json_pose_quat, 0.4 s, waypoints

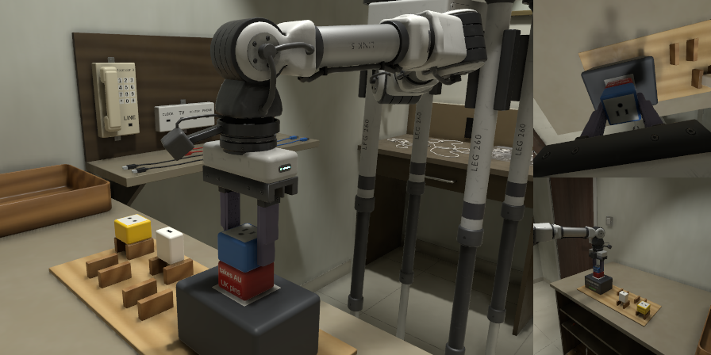R 854 212 147, 0 0 -100, 7 -100 0, 49. Camera 1162 596 368, -63 -73 -27, -75 66 1
{"arm": {"position": [0.854, 0.212, 0.147], "rotation": [0.001, 0.999, 0.035, 0.001], "gripper": 0.049}}

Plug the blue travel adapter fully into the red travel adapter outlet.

{"arm": {"position": [0.854, 0.212, 0.151], "rotation": [0.006, 0.999, 0.035, 0.000], "gripper": 0.070}}
